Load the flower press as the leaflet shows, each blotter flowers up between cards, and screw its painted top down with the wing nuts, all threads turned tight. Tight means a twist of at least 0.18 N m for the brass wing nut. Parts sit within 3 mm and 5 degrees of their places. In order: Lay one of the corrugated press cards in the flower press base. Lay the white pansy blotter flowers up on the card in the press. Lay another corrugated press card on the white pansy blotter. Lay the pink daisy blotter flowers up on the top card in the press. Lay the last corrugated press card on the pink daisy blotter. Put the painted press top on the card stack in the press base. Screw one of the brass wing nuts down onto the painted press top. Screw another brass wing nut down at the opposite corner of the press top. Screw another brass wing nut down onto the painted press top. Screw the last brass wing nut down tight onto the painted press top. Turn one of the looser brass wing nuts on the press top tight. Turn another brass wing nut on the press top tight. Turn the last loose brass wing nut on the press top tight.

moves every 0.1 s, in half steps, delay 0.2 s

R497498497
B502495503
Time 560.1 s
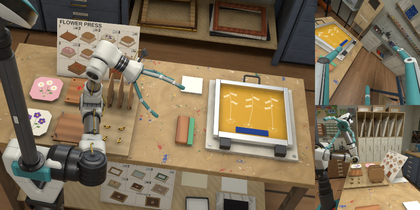C552 R531814508584548476486476404175t500404700i583548700m417548700e449868536

B508484509
B513472515
B515467518
B512473515
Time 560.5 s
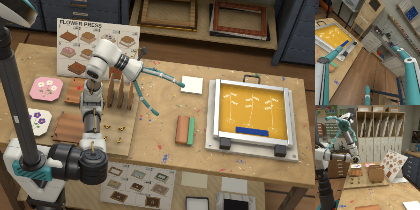C552 R531813511585548478488476404175t500404700i583548700m417548700e451868537

B507487507
hold
hold
hold
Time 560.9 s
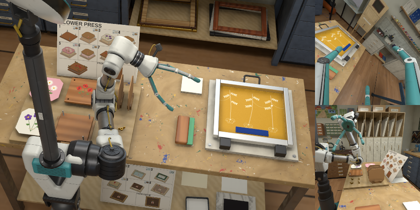C552 R545816518585549480491476403175t500404700i583548700m417548700e460868541

hold
hold
hold
hold
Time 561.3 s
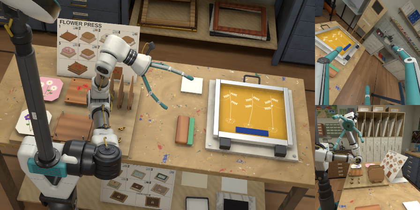C552 R540814518585548480491476403175t500404700i583548700m417548700e458868542

hold
hold
hold
hold
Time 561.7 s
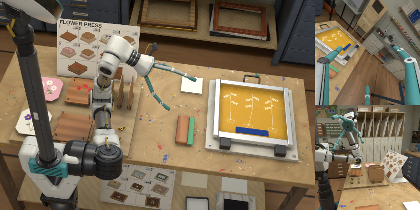C552 R541814518585548480491476403175t500404700i583548700m417548700e459868542

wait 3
R497496497
R497492495499500499500
R498490493497500497500e516506501
R497486492497500495500e523508502
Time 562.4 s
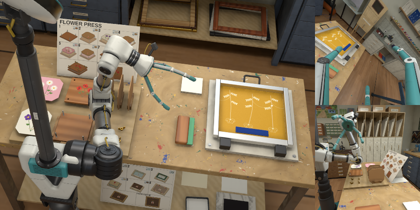C552 R541814518585548480491476403175t500404700i583548700m417548700e458868541

R498484490495500493500e528510501
R498482490494500492500e531510501
R498478487491500492500e536508502
R498476487491500492500e541510502
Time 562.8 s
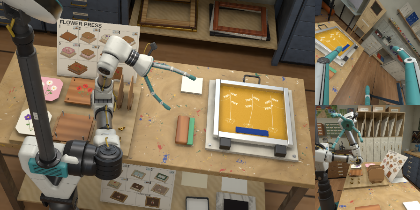C552 R541812517587545479491474404175t500404700i583548700m417548700e461868542

R496474486490502491500e544510502
R495470485489502488500e548510500
R493468483486502485500e551512497
R492466485484502485500e558512495
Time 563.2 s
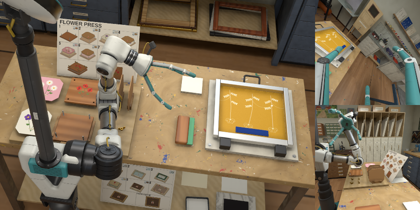C552 R541808515589540477489470405175t500404700i583548700m417548700e467869542

R492466485484502485500e563514495
R489466485481502486500e568512493
R486466485478502483500e570514490
R485464487475504483500e576514487
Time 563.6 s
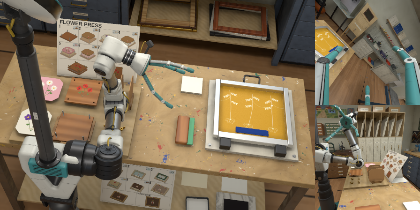C552 R541802512591530473485462409175t500404700i583548700m417548700e475871542

R484464488473506482500e581514484
R482464490471506482500e584512481
R481466491469506481500e588512477
R477468493466508481500e592512472
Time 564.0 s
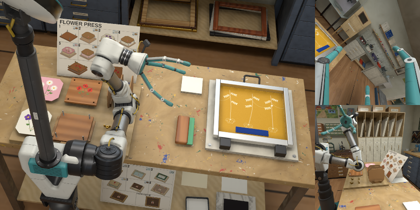C552 R539796510593517467479452415175t500404700i583548700m417548700e487873540

R476470494463510481500e596512468
R476474500459514480500e596510462
R476476506456516480500e598510456
R478480510455520479500e603510447
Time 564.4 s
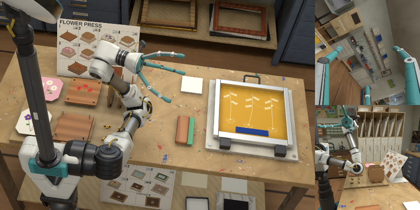C552 R536790509592499462469439427175t500404700i583548700m417548700e502874536

R478482513455524479500e603510442
R481486518455530476500e602510433
R486490525455536473500e602512425
R489492533456542469500e603514415
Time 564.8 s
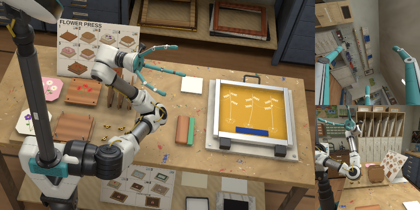C552 R532785511586477454454427449175t500404700i583548700m417548700e518876528

R494496540455546463500e601514405
R497500551455548457500e599512395
R499506564453550450500e596508387
R506514578450550445500
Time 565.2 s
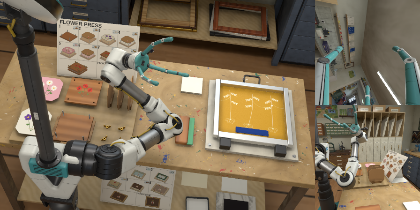C552 R529782517563446445429431487175t500404700i583548700m417548700e538878511

R512526589446550441500
R520540598443548438500
R530556605437546436500
R543572608432544434500
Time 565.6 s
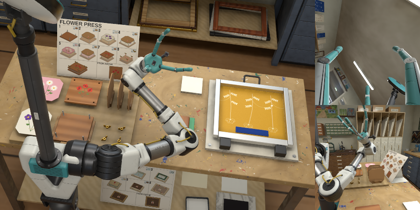C552 R528783529530419450414454523175t500404700i583548700m417548700e550879497

R559590609427544435500
R574606603421542435500
R587622601414540434500
R588640600402536429500e535416373
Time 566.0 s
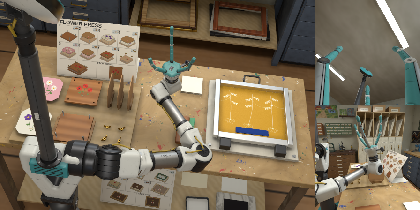C552 R533795550487402484416503554175t500404700i583548700m417548700e561873475

R568654601394528427500e523422390
R531660603390516431500e514434416
R492656602393508442500e507452447
R472642601397506459500e502474467
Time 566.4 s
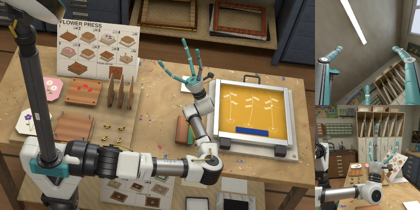C552 R544823574448428546443570544175t500404700i583548700m417548700e569857450

R475616591401506484500e500490479
R491578573408506519500e501498490
R509536556415506553500e501498493
R519504541424502582500e501492493
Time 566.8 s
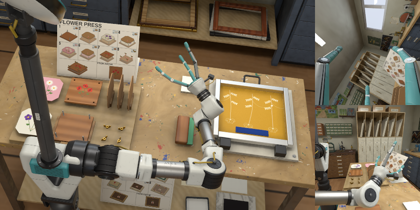C552 R541846590441468574456590504175t500404700i583548700m417548700e569854446

R524486530431498605500e500494492
R524476521435494621500e501488496
R522476514438490632500e501488496
R519480512441486638500e501490499
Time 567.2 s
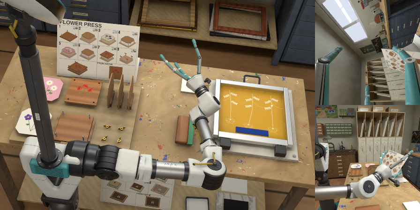C552 R546848599455478586417545468175t500404700i583548700m417548700e569853445

R515486510444484643500e501488496
R509492508446482645500e501488499
R503500508447480646500e501486496
R496506507449478645500e500486500
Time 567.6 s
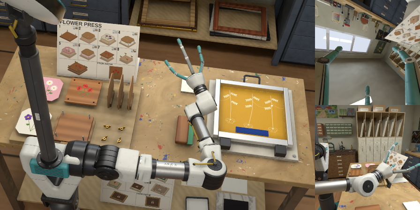C552 R550846601464476590414471458175t500404700i583548700m417548700e569851444

R488514505449476645500e501488501
R479518503450476643500
R470528500450476643500
R462530501451476642500
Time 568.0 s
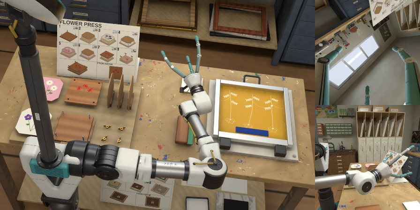C552 R550847603473477593473409469175t500404700i583548700m417548700e569849444

R456534498450476640500
R449538497448476639500
R443542495445476636500
R437550492441476638500e501518499
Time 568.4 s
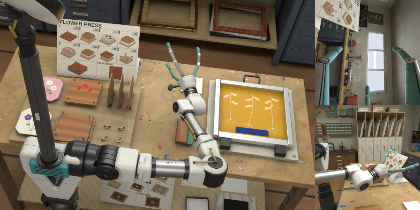C552 R545854603476483596552415498175t500404700i583548700m417548700e569846444

R437552492437476628500e500530494
R447550493439474601500
R464538495453472562500
R483528498469472523500e495572506
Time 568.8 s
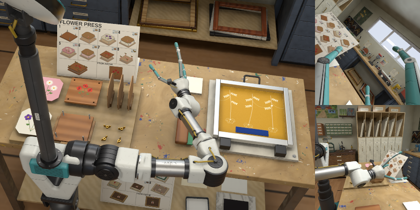C552 R536863602472496596594479527175t500404700i583548700m417548700e569845444

R492524500481470497500e494572516
R494520500491468484500e493568523
R490516499496466480500e492564530
R484512497500466479500e491558535
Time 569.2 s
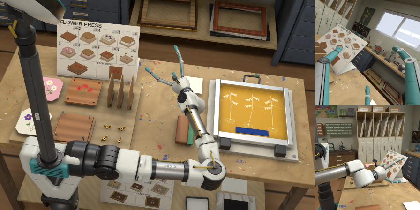C552 R532870602457508590590500543175t500404700i583548700m417548700e569854445

R480510493503464479500e489554539
R474506490503464479500e488550543
R470504489505462480500e487546550
R468502488506462481500e487538553
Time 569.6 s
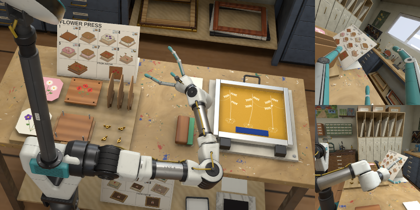C552 R529873601442514580579490560175t500404700i583548700m417548700e568863450

R465498485509462484500e487532553
R464496484510462485500e487526553
R463492481510462485500e486522555
R465490479510462485500e486518557
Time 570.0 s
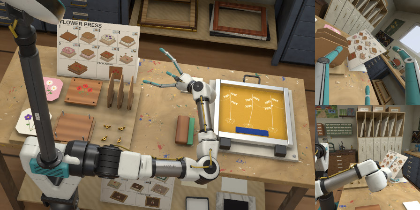C552 R523874597426518565561479576175t500404700i583548700m417548700e565870459

R465490479511462488500e486514555
R468488479511464488500e486510555
R469488478512466489500e487506553
R472484478512466489500e486504552
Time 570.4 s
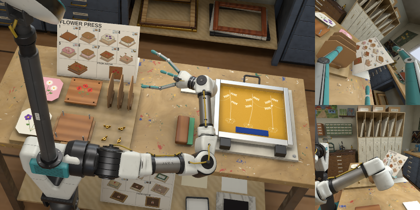C552 R517873594416520551544471585175t500404700i583548700m417548700e564871466

R473484476512468489500e487500547
R476484479512470492500e487500545
R478486480511472494500e488498540
R480486480511474494500e489496539
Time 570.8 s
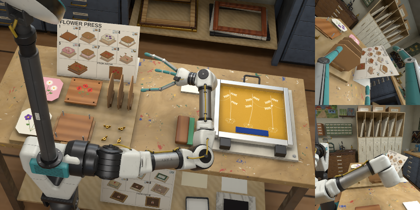C552 R512871589409523534524462589175t500404700i583548700m417548700e562872475

R483488483509476492500
R486486482508480494500
R486488485507482495500
R488490487507484495500
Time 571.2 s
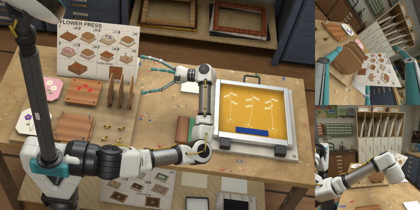C552 R510870586406524523511456589175t500404700i583548700m417548700e561871479

R489490488505486497500
R491492489505488497500e495492517
R492492491
R495494493503494497500
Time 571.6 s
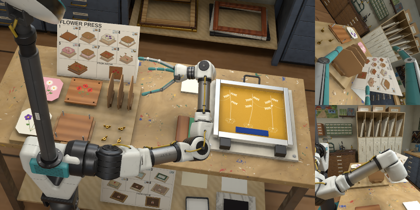C552 R508869583405525516502453588175t500404700i583548700m417548700e559871483

R497494495
hold
hold
hold
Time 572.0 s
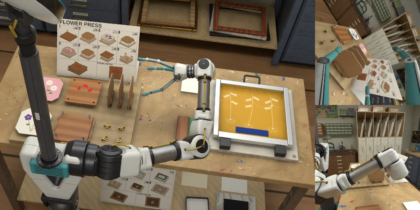C552 R508868582404526513499452588175t500404700i583548700m417548700e559870485

hold
R496496496
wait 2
R496496496
hold
R497496497
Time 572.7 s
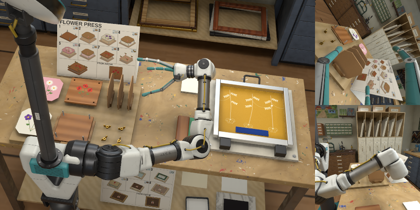C552 R507868582404526513499452588175t500404700i583548700m417548700e559870485

hold
R497498497
R494516498500500506500
R489540498501500511500
R486568498502500518500
R482592500504500522500
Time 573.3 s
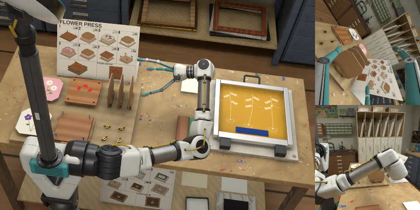C552 R507869582404525513499452588175t500404700i583548700m417548700e559870484

R480608498504500528500
R476616497504500528500
R474616499504500525500e465568506
R472604499504500520500e464558511
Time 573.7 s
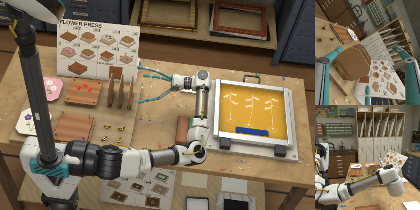C552 R504883582402511513506450587175t500404700i583548700m417548700e557879483

R472584499502500513500e470544513
R473564500e477532511
R480538498
R487518499
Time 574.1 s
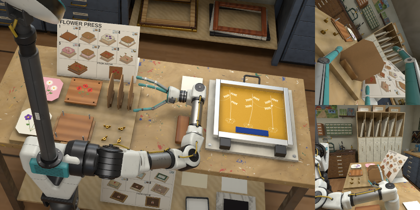C552 R500900582401500513511450586175t500404700i583548700m417548700e551889483

hold
hold
hold
R489506498
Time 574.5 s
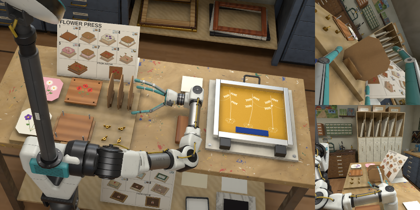C552 R499903583401500513512450586175t500404700i583548700m417548700e550891484

R477514498
R469518499
R467512500
R475506501
R482502500
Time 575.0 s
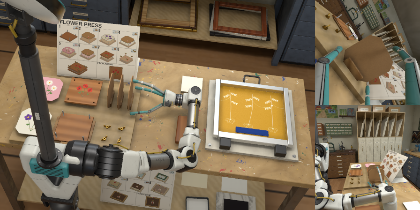C552 R496905583401500513512450586175t500404700i583548700m417548700e549893484

hold
hold
hold
Rt500503500i498499500m502499500
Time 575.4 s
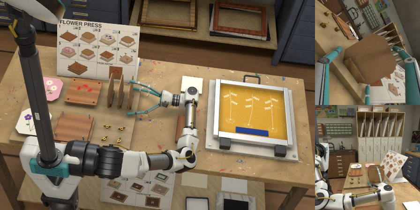C552 R493907583401500513512450586175t500404700i583548700m417548700e548894483

R499496499t500508500i493496500m507496500
Rt500512500i490494500m510494500
Rt500511500i490494500m510494500
Rt500500501i498499501m501500500
Rt500506503i489493505m509495504
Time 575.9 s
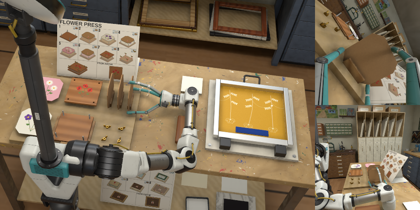C552 R493907583401500513512450586164t500413700i577545699m424544700e548894483

Rt500514504i479488506m519490506
Rt500517503i475486505m523487505
Rm522488504
Ri475485505m522489504
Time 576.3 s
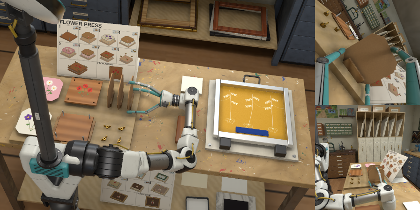C552 R493907583401500513512450586160t500414701i577544700m426542701e548894483

hold
Rm523490504
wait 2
R497480497
R497462497
R497442497
R497430497
R494426495499500499500
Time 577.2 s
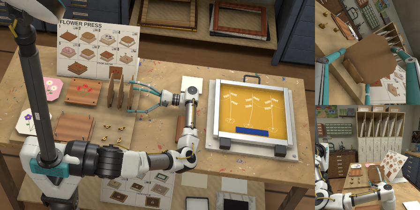C552 R493904583401500513512450586160t500415701i577544700m426542701e549893483

R491422492500500497500e521468492
R484420485498500487500
R478416480497500476500i476485505m523491504
R466410469495500463500
